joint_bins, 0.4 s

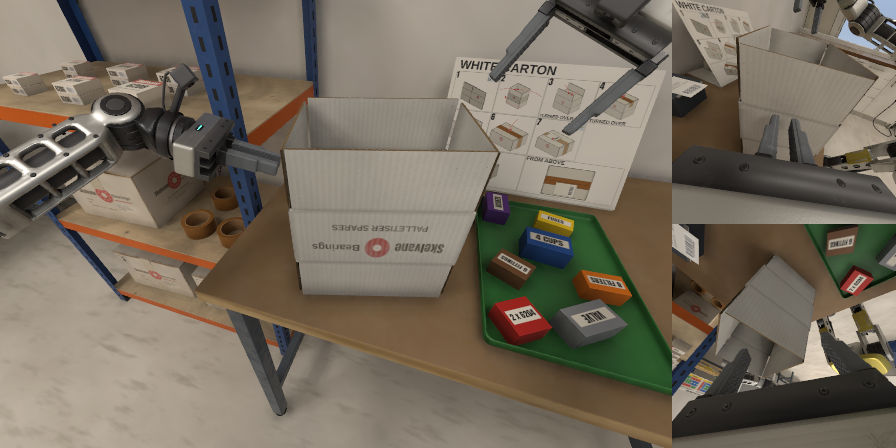R joints 102 32 -70 58 -62 107 72, 517 -163 308, -13 51 -85, -58 -73 -36, 98. L joints 54 57 -45 89 135 -66 113, 493 178 199, 13 -95 -29, -99 -14 0, 15. Torso joints 319. Base. Head 10 41. Camera 123 14 420, 74 13 -66, 17 -99 0

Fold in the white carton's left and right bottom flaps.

150 106 103 119 118 134 88 254 141 127 125 126 121 122 141 0 128 128 128 128 128 128
